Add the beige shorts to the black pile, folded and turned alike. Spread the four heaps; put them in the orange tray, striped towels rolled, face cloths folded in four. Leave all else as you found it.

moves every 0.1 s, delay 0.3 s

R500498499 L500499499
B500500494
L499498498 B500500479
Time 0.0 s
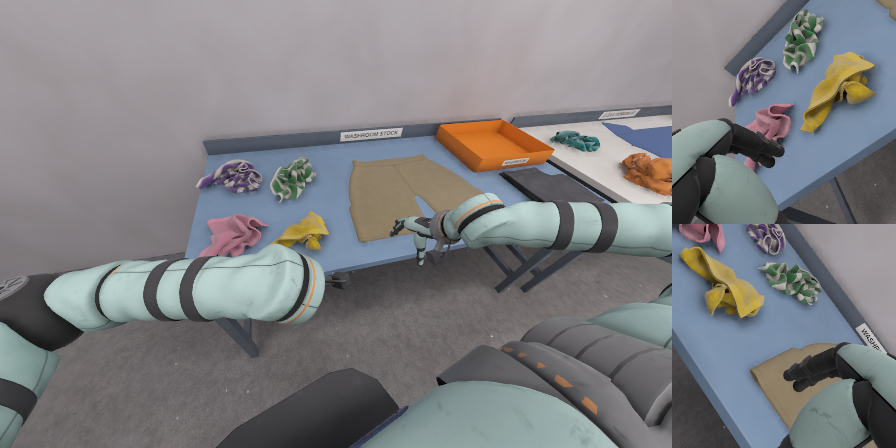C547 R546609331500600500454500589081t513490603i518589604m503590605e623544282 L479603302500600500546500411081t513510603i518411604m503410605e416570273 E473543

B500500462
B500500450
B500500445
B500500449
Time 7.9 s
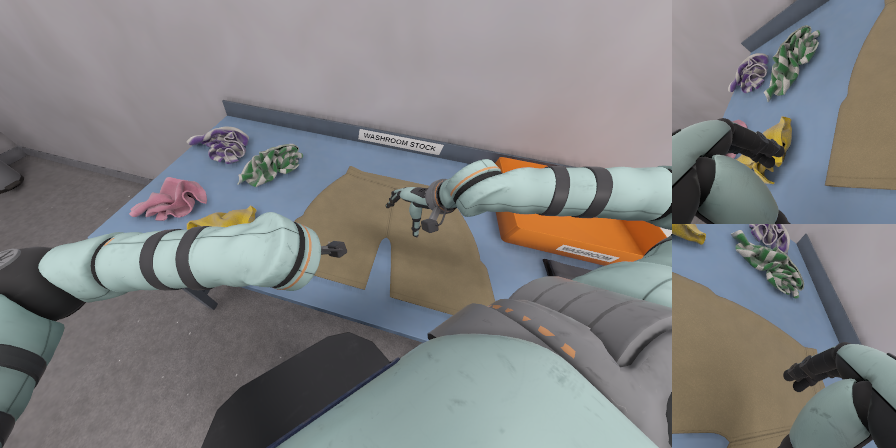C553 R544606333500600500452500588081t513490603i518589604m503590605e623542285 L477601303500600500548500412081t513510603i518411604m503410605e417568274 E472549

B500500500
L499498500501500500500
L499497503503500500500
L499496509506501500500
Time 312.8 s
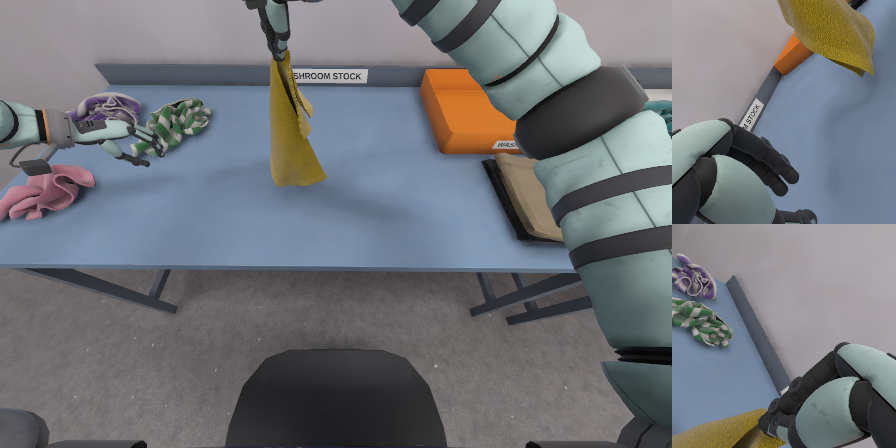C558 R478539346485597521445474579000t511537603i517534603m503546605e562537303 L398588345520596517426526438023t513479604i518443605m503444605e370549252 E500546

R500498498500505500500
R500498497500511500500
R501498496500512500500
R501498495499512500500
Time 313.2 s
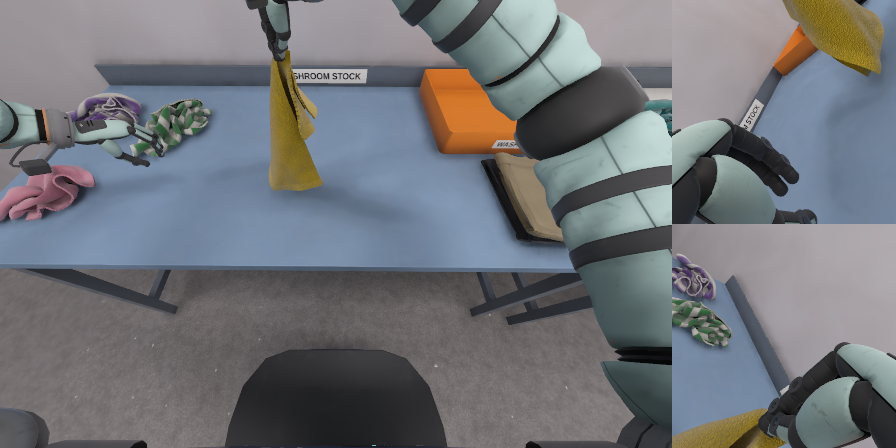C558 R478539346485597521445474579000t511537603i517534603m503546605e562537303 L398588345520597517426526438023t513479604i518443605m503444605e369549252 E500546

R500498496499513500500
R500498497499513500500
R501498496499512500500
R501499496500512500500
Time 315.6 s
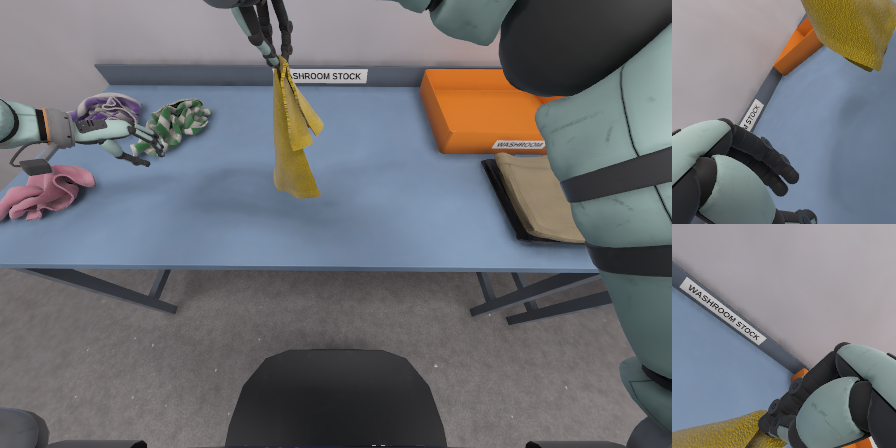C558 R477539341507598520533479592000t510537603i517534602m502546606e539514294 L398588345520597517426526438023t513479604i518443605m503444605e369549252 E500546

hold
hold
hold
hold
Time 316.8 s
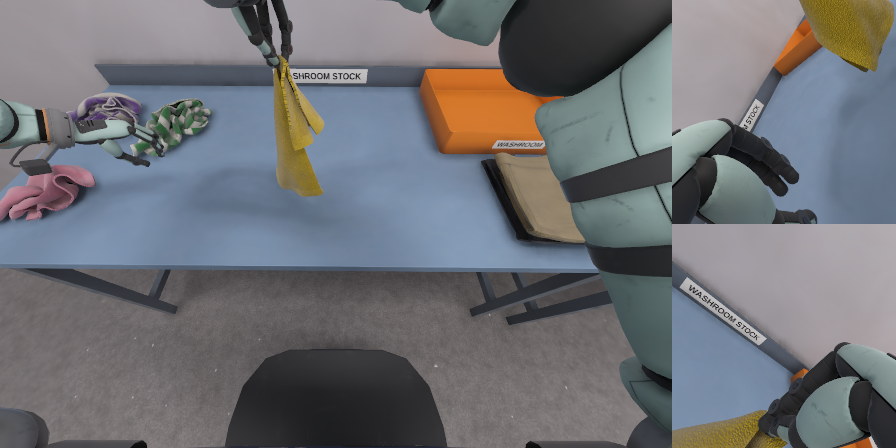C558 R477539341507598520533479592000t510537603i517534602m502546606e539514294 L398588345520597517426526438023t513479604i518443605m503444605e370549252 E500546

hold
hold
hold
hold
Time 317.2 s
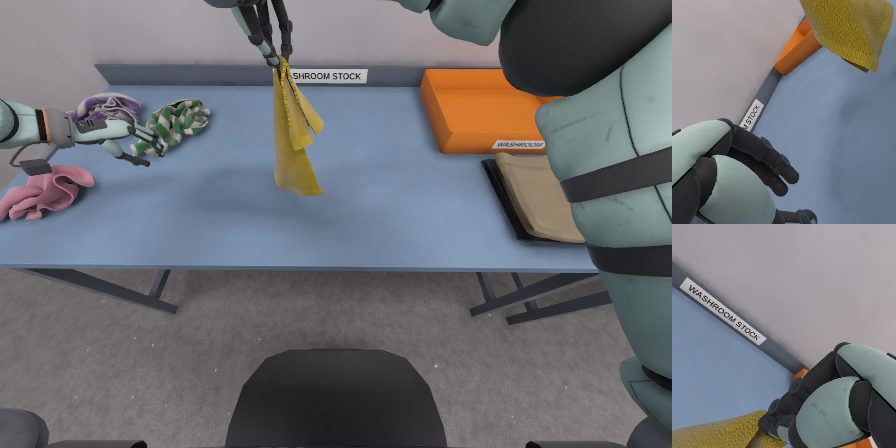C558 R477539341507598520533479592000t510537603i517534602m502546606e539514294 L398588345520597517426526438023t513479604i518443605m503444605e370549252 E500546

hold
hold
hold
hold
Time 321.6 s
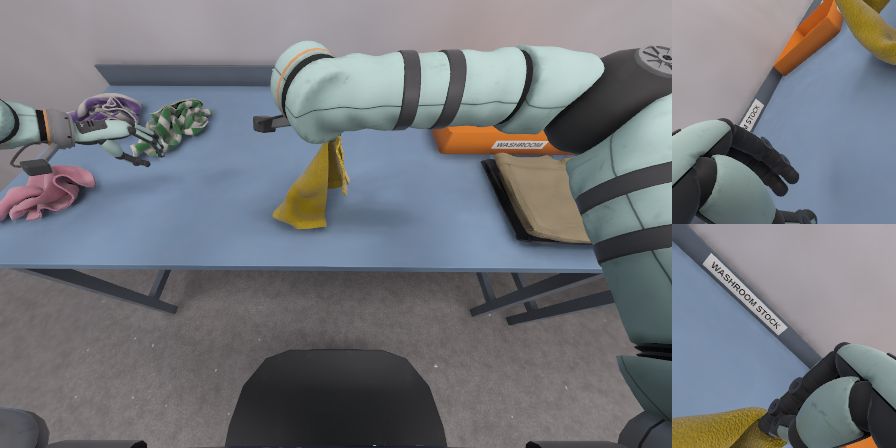C558 R498572342504597524518476595000t510537603i517534602m502546606e566533302 L398588345520596517426526438023t513479604i518443605m503444605e369549252 E500546

R512510506501498500500
R512509507501497500500
R511509506500497500500
R511509506500497500500
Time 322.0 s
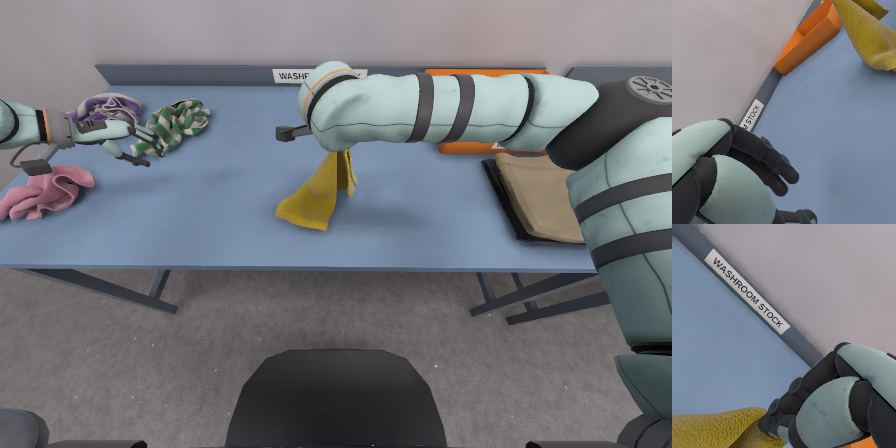C558 R502577346503597524515475596000t510537603i517534602m502546606e572539302 L398588345520596517426526438023t513479604i518443605m503444605e369549252 E500546

R512510506501497500500
R512510506501497500500
R511509507501497500500
R511509507501497500500
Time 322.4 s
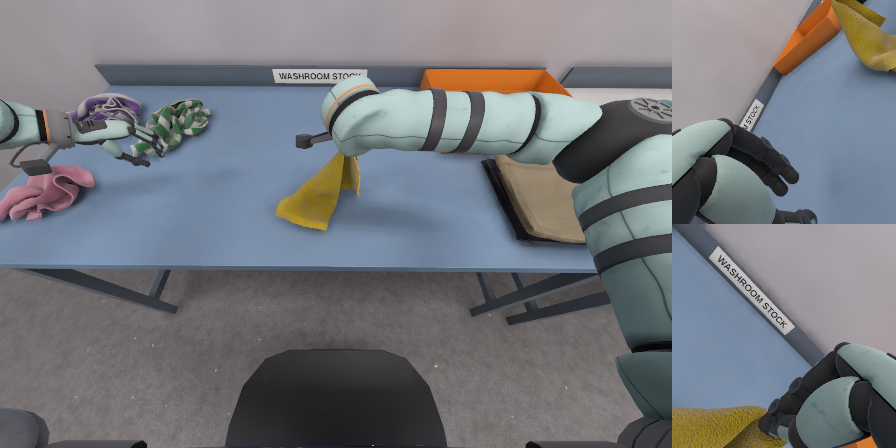C558 R507582349503597525510475596000t510537603i517534602m502546606e577544301 L398588345520596517426526438023t513479604i518443605m503444605e369549252 E500546

R512510506501498500500
R512510506501498500500
R512509506501497500500
R511509506501497501500
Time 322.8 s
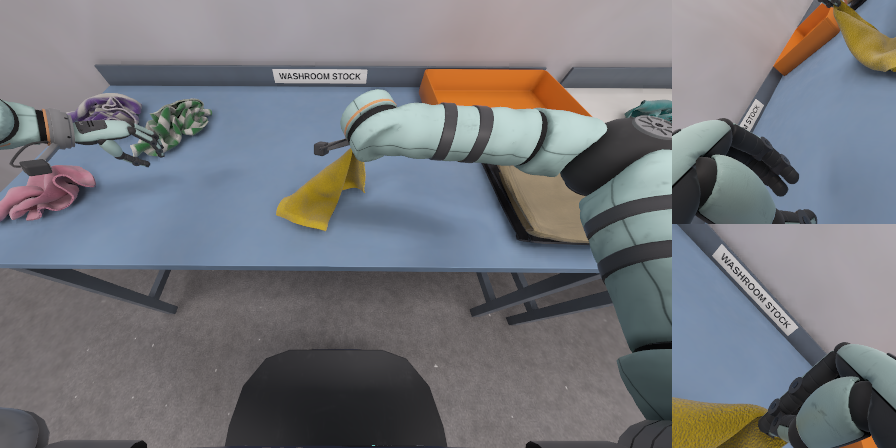C558 R512587353502596526506474596000t510537603i517534602m502546606e582548299 L398588345520596517426526438023t513479604i518443605m503444605e369549252 E500546

R511510506500497501500
R512510507500497500500
R511509506501496500500
R511507505501496500500
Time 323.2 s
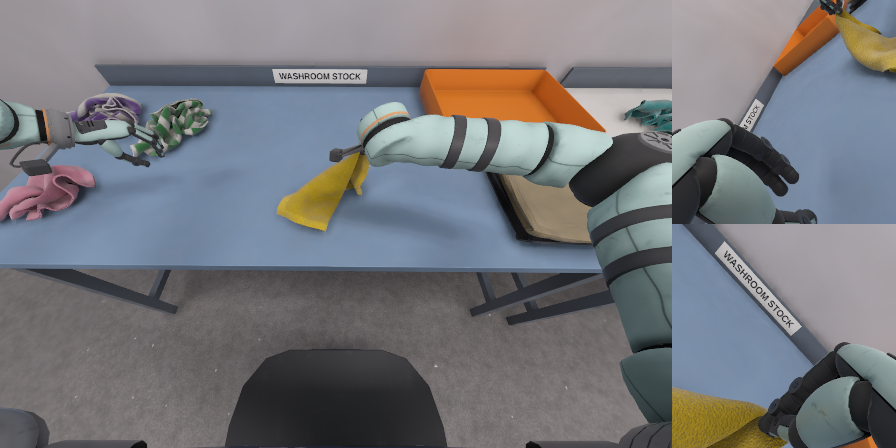C558 R516592356500596527502473596000t510538603i517534602m502546606e587551298 L398588345520596517426526438023t513479604i518443605m503444605e369549252 E500546

R512507505501496500500
R511508505501495500500
R511507506501495500500
R511507506501496501500
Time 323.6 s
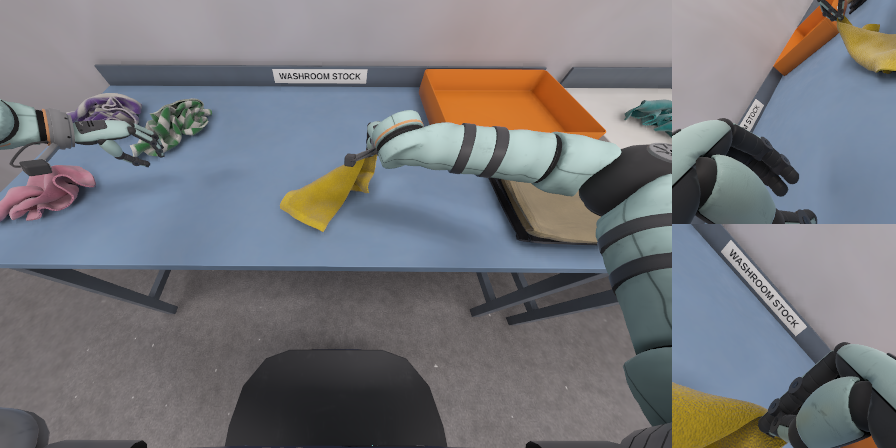C558 R521596359499596528496472596000t510538603i517534602m502546606e591554295 L398588345520596517426526438023t513479604i518443605m503444605e369549252 E500546

R511507505502496501500
R511507505502496500500
R511508505501495500500
R511507505501496500500
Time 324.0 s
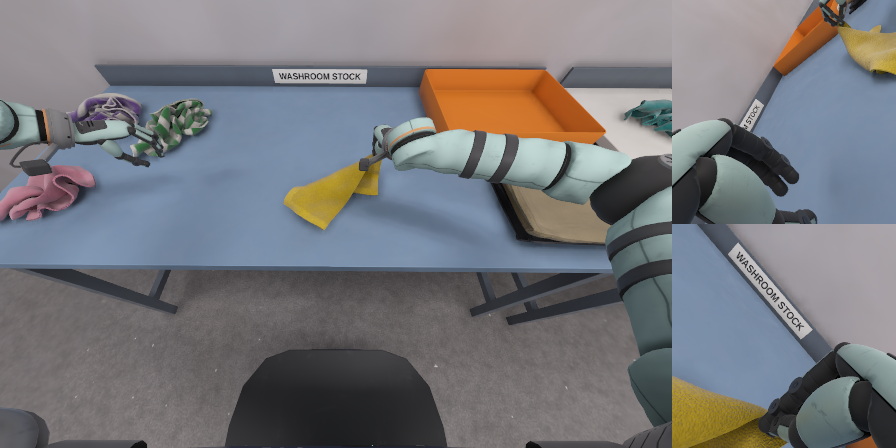C558 R525600362497596529490470595000t510538603i517534602m502546606e595556293 L398588345520596517426526438023t513479604i518443605m503444605e369549252 E500546

R507503503501498501500
R503500500500499501500
R501498499
hold
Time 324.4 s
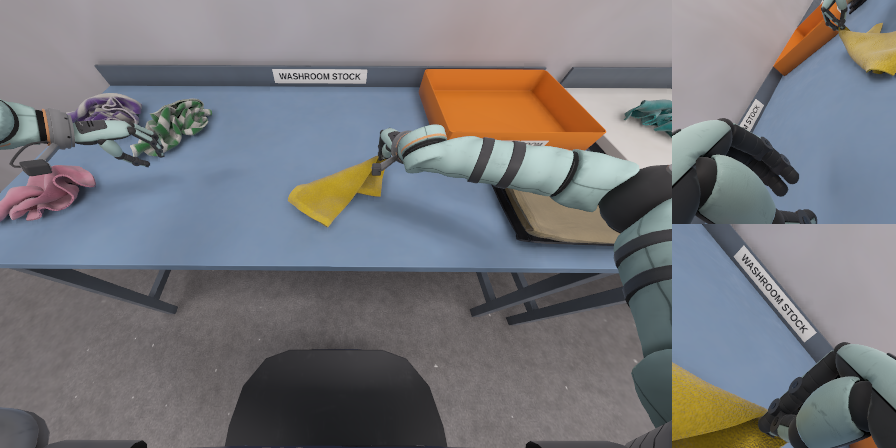C558 R529604365495595531484469594000t510538603i517534602m502546606e599557291 L398588345520596517426526438023t513479604i518443605m503444605e369549252 E500546

hold
hold
L517500495500497500500t500503500i500497500m500497500
L532501491499494501500
L537501488499492501500
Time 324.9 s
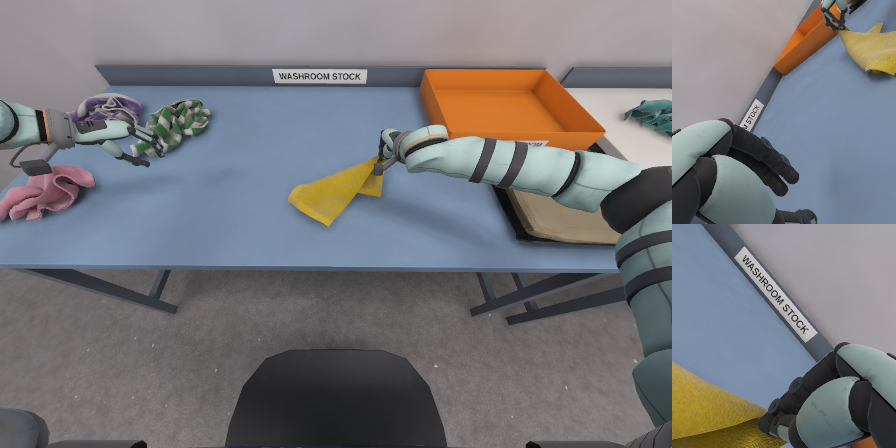C558 R530604365494595530484469594000t510538603i517534602m502546606e599557290 L398588345520597517426526438023t513479604i518443605m503444605e369549252 E500546

L538501488499492500500
L537502489499493500500
L536502490499493501500
L536502490499493501500
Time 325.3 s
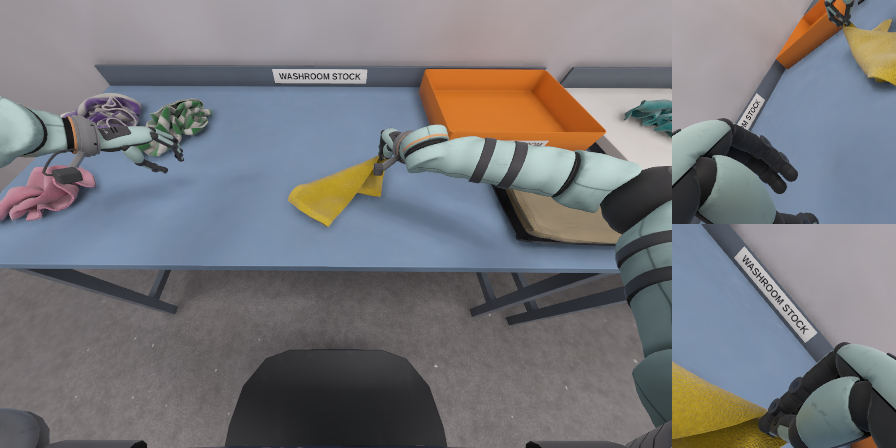C558 R530604365494595531484469594000t510538603i517534602m502546606e599557290 L410589341517597517432524431028t513481604i518440605m503441605e368545249 E500546

L537502490499493500500
L537502489499493500500
L537502489499492501500
L537501490499492501500
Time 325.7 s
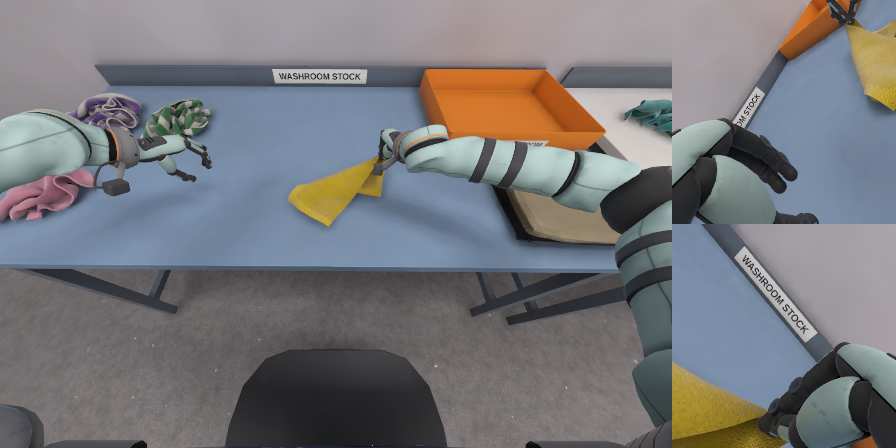C558 R530604365494595530484469594000t510538603i517534602m502546606e599557290 L426591337514597517440522423028t513481604i518440605m503441605e369542250 E500546

L536501490499492500500
L536502490499492500500
L537502490499492501500
L537502490499492501500
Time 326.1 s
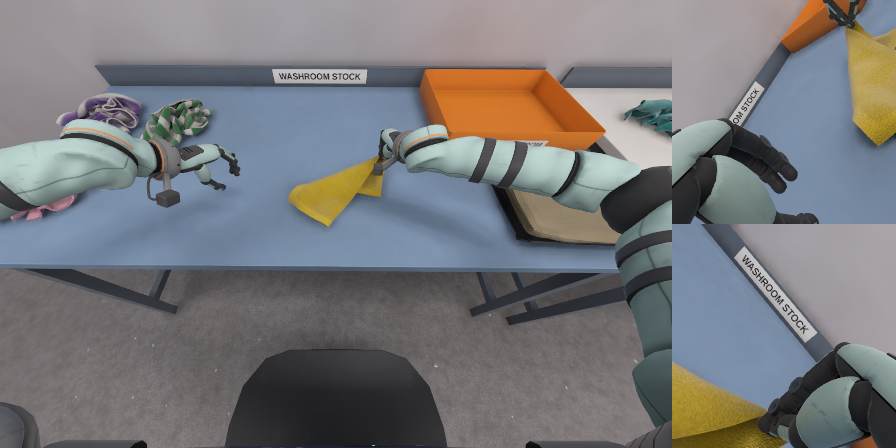C558 R530604365494595530484469594000t510538603i517534602m502546606e599557290 L443592333511598517449520416028t513481604i518440605m503441605e371545256 E500546

L536501490499493500500
L536502490499493500500
L535503490499492501500
L529505492499492501500
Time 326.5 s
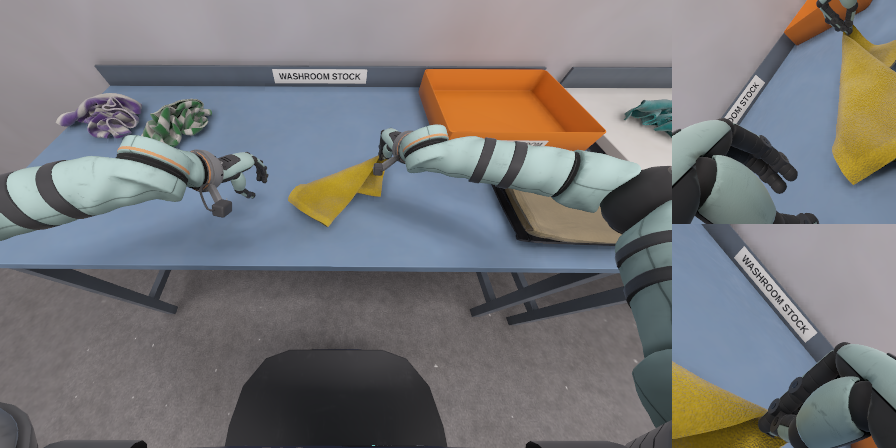C558 R530604365494595530484469594000t510538603i517534602m502546606e599557290 L459594329508598517459519411028t513481604i518440605m503441605e377553267 E500546

L521507494499493500500e523509520
L518508495499493500500
L517509495498493500500
L517509495498493500500
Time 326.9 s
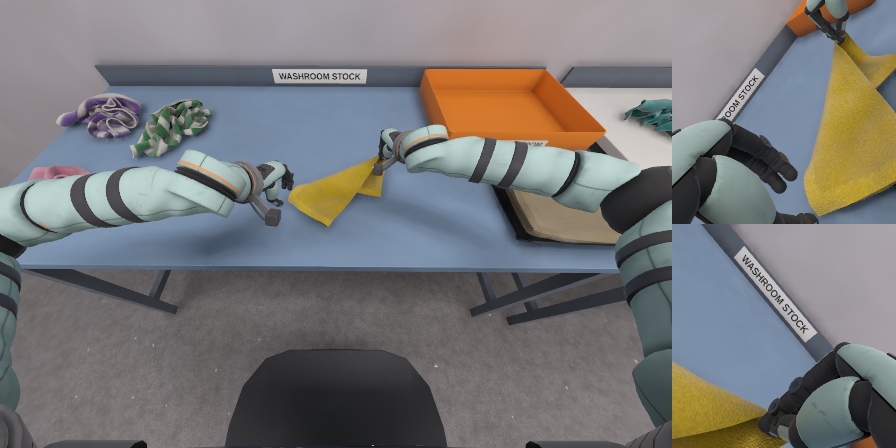C558 R530604365494595530484469594000t510538603i517534602m502546606e599557290 L472596326505599516470517406028t513481604i518440605m503441605e388560280 E500546

L517509495499492501500
L518508495499492501500
L518508495499493500500
L517509495498493500500
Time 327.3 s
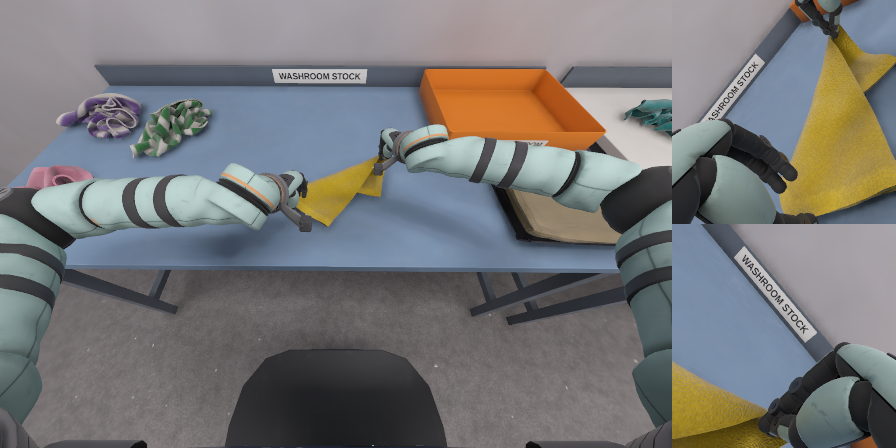C558 R530604365494595530484469594000t510538603i517534602m502546606e599557290 L480601324503599514481514403028t513481604i518440605m503441605e398564287 E500546

L517509495498493500500
L517508495499493500500
L516508496499493500500
L510508497
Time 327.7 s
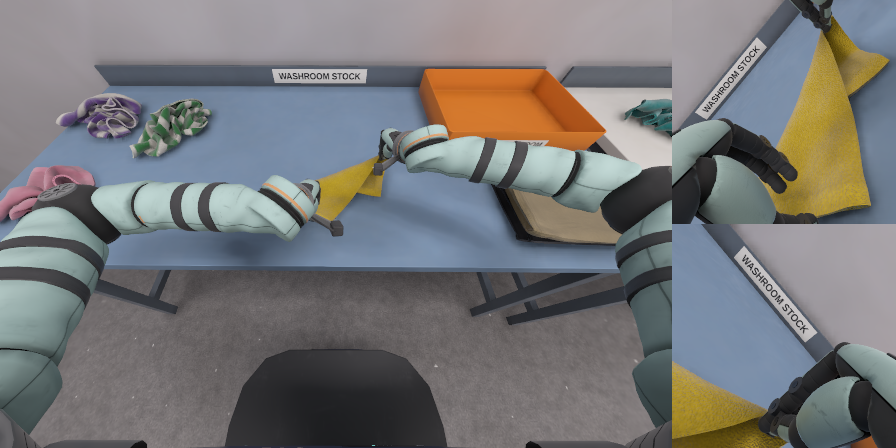C558 R530604365494595530484469594000t510538603i517534602m502546606e599557290 L487606322501599512492512401028t513481604i518440605m503441605e409569293 E500546

L504507499500499500500
L501507500
L500507500
L500507500
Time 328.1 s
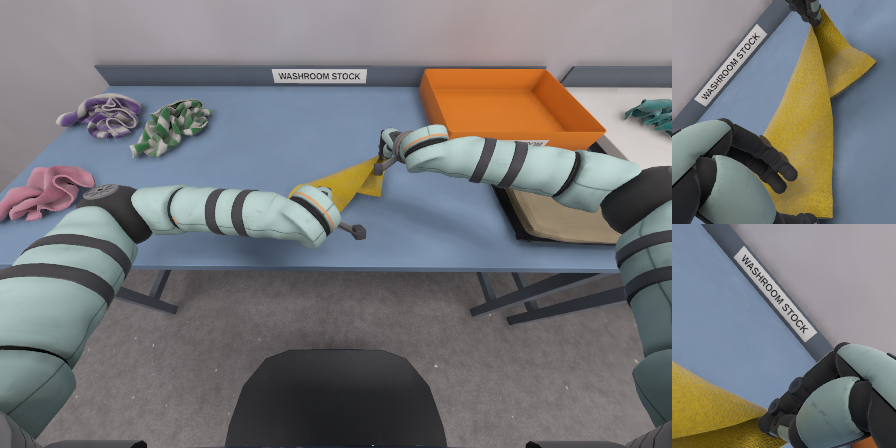C558 R529604365494595530484469594000t510538603i517534602m502546606e599557290 L493610321500599510500510401028t513481604i518440605m503441605e418572295 E500546

L500507500
L500506499
L500505499
L500504499
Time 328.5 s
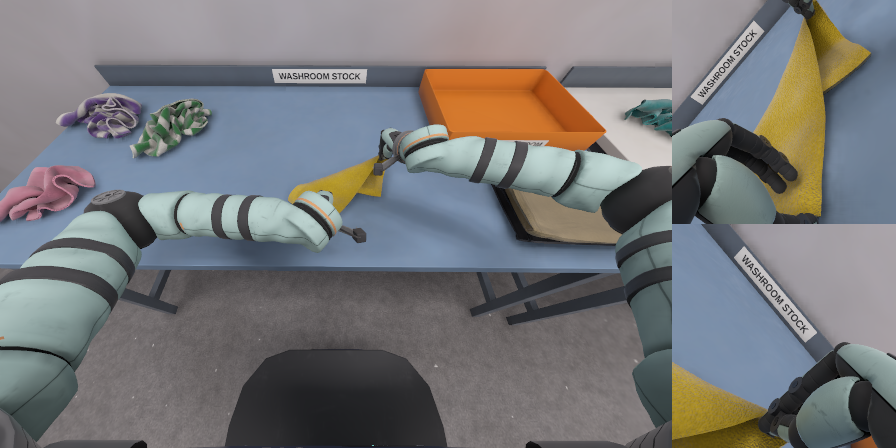C558 R530604365494595530484469594000t510538603i517534602m502546606e599557290 L493614322500599510500510401028t513481604i518440605m503441605e418574294 E500546

L499504499
L499502499
hold
L500500499
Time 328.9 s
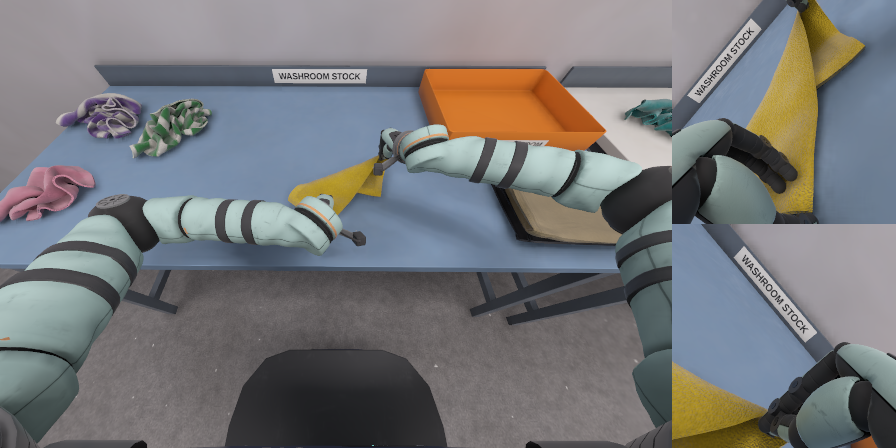C558 R530604365494595530484469594000t510538603i517534602m502546606e599557290 L493617322500599511500511401028t513481604i518440605m503441605e418576294 E500546

hold
Lt500498500i500502500m500502500
Lt500496500i500504500m500504500
hold
Lt500496500i500504500m500504500
Lt500497500i500504500m500504500
Lt500497500i500504500
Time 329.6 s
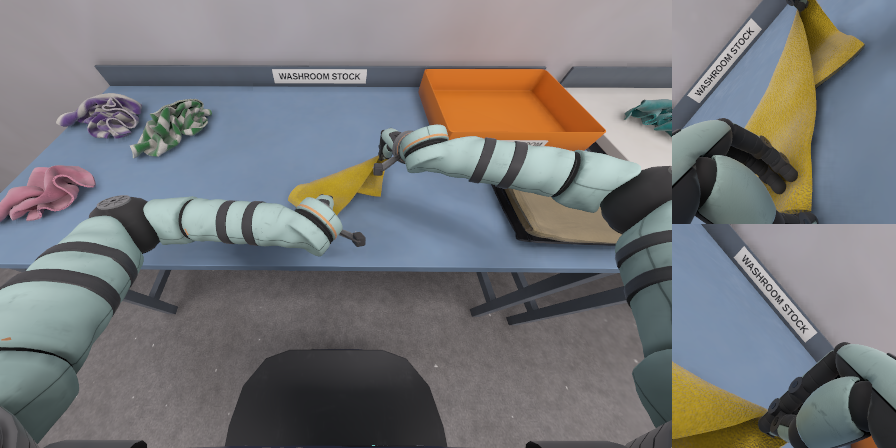C558 R530604365494595530484469594000t510538603i517534602m502546606e599557290 L493617322500599511500511401026t513480604i518441605m503442605e418577294 E500546

Lt500497500i500504500m500504500
Lt500497500i500505500
Lt500497500i500505500m500504500
Lt500497501i500505500m500504501
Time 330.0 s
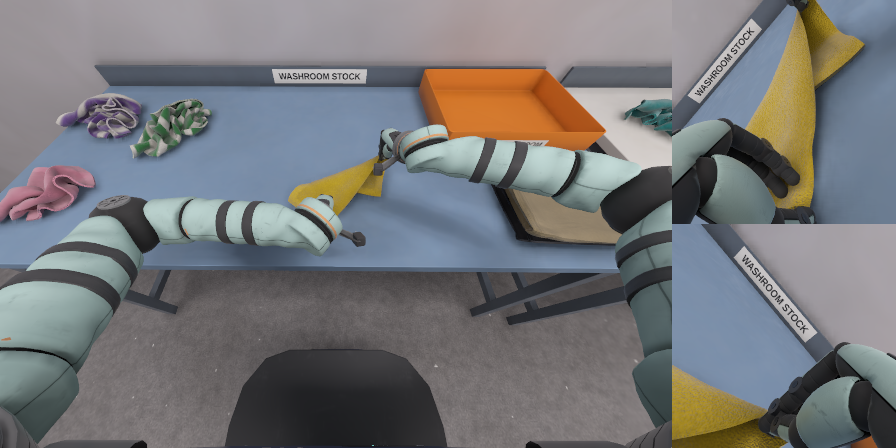C558 R530604365494595530484469594000t510538603i517534602m502546606e599557290 L493617322500599511500511401018t513476604i518445605m503446605e418577294 E500546

Ri497482488 Lt500496501i500506500
Lt500496500i500507499m500504500
Lt500494500i500507500m500505500
Lt500493499i500508499m500505500
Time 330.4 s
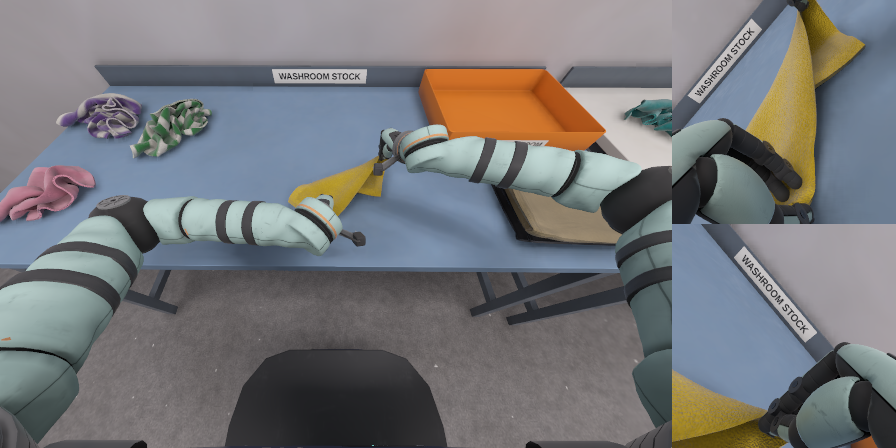C558 R530604365494595530484469594000t510538603i517534602m502546606e599557290 L493617322500599511500511401012t513473604i518449606m503449605e418576294 E500546

Li500508498m500505500
Lt500493500i500505499m500506500
Lm500506500
Lt501489496i499509497m500503498
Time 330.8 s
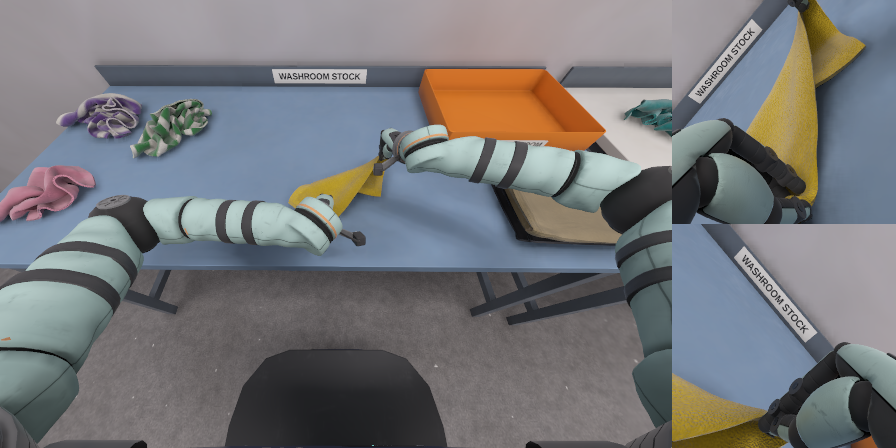C558 R530604365494595530484469594000t510538603i517534602m502546606e599557290 L493617322500599511500511401003t513470605i518453607m503453605e418576294 E500546

Lt503473488i497520491m501510495
Lt506459476i495529483m501516491
Lt506456473i495530481m501517491
Li495529482
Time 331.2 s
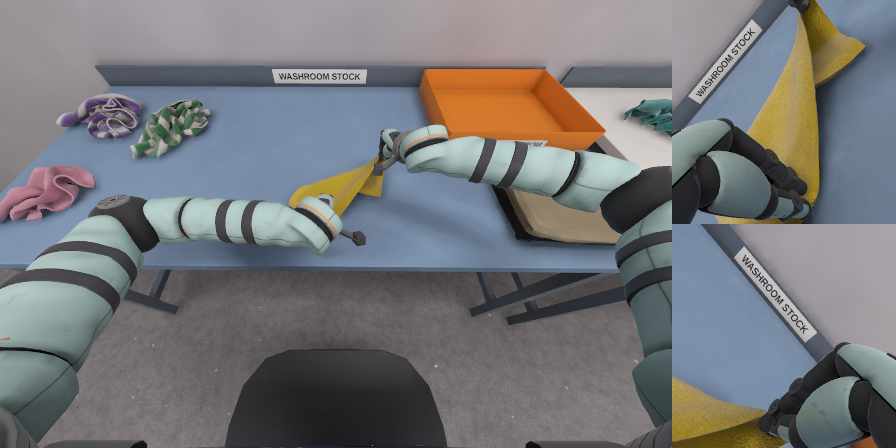C558 R530604365494595530484469594000t510538603i517534602m502546606e599557291 L493616322500599511500511401000t512468606i518455606m503456607e418576294 E500546

Li495527483
Lt508458474
Li497517488
hold
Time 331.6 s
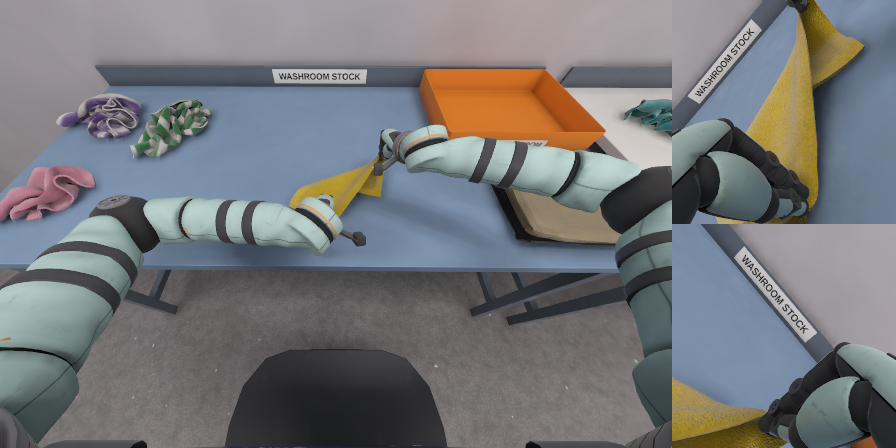C558 R530604365494595531484469594000t510538603i517534602m502546606e599557291 L494617322500599511500511401000t510465605i518462604m504458605e418576294 E500546

hold
L499502499t509460475
hold
hold
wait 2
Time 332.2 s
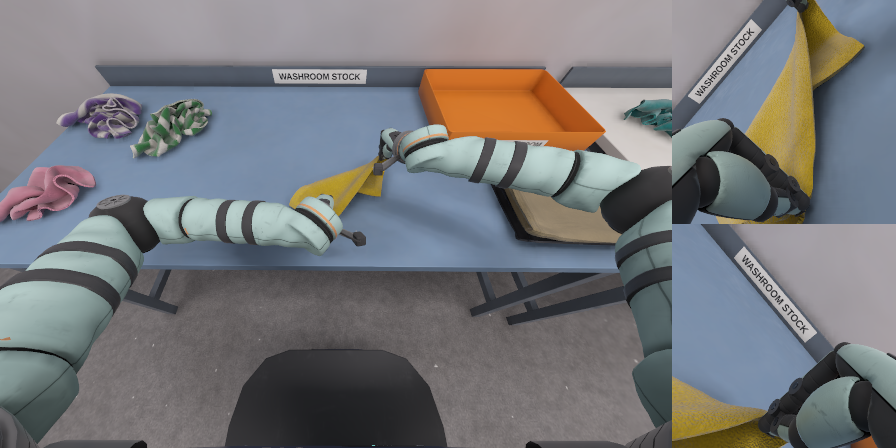C558 R530604365494595531484469594000t510538603i517534602m502546606e599557291 L493617322500599511500511401000t510464605i517468602m503456606e418576294 E500546

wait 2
R500496499 L497496501500501500500
R500493499500499499500 L495491503501502500500
R499492498 L494487504502503500500
R499492497e500493501 L494485504502503500500
R500491497500499500500 L495485503501503500500e492488501
R500491498 L495486503501503500500e492488501
